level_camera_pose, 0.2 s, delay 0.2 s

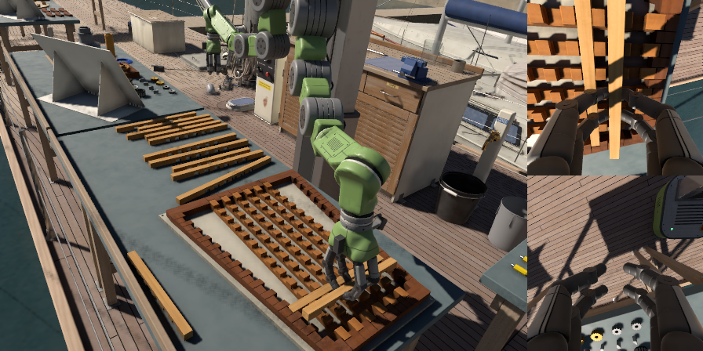R -206 547 1834, 0 100 0, 28 0 -96, 23, tips 18 -19 146, 18 19 146, -18 19 146, -18 -19 146. L 213 577 530, 7 99 -12, 58 -14 -80, 11, tips 19 13 145, 18 -14 146, -18 -13 146, -18 14 146. Base. Camera 633, 4 52 85, 100 -7 0
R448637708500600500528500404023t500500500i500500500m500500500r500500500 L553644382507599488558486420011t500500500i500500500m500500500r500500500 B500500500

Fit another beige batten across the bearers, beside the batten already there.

R448637709500600500528500404023t500500501 L553646383507599488558486420000t500476486i500535478m500536477r500464478
